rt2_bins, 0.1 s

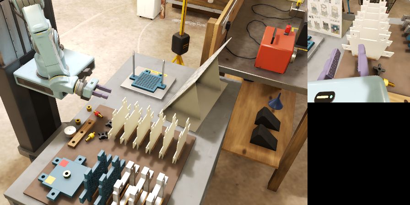R 505 -193 172, 95 21 -22, 25 -95 20, 42. Base. Camera 1028 -969 962, -28 69 -66, 91 40 4

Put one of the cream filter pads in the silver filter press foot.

0 133 131 126 138 129 112 106 128 128 128
